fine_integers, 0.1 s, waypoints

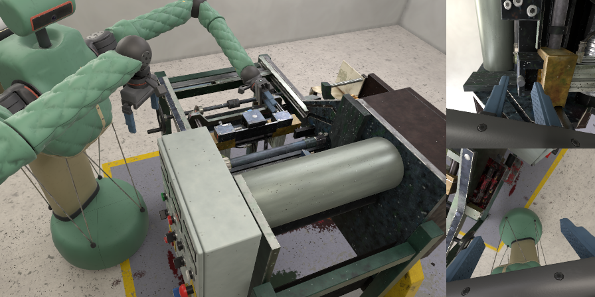R 530 -120 1186, 0 0 -100, 0 -100 0, 110. L 811 356 989, 74 -66 -9, 8 21 -97, 34. Camera 1033 -743 1845, -26 65 -71, 91 41 4
53030,-11990,118621,31394,5,-43,11000,81053,35582,98933,-5926,18242,-15213,3358

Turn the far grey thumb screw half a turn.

52980,-11877,118647,31405,5,-22,11000,82288,34635,98688,-5765,18195,-15167,3358
